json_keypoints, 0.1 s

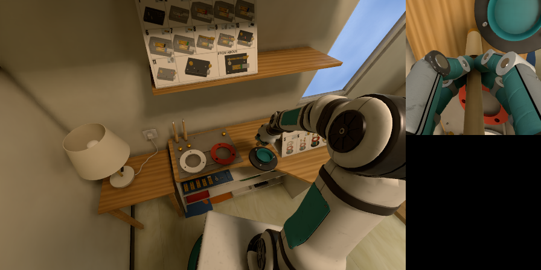R 595 -21 186, 40 0 -92, -71 62 -32, 7, tips 0 -12 146, 13 -3 146, 7 9 146, -6 9 146, -10 -3 147. Camera 18 202 817, 64 13 -75, 20 -98 0
{"arm": {"points": [546.8, -20.2, 295.6, 604.5, -29.0, 189.8, 585.3, -12.3, 181.4], "thumb": [0.0, -11.9, 146.2], "index": [12.6, -3.2, 146.5], "middle": [6.9, 9.4, 146.3], "ring": [-6.2, 8.6, 146.0], "little": [-10.2, -2.9, 147.0]}}

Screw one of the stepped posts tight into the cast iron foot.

{"arm": {"points": [560.5, -69.9, 303.5, 615.6, -86.8, 195.0, 573.4, -57.4, 181.9], "thumb": [0.0, 17.7, 122.8], "index": [-26.4, 7.0, 110.4], "middle": [-16.2, -23.4, 110.3], "ring": [15.9, -22.3, 111.1], "little": [29.7, 7.6, 109.0]}}
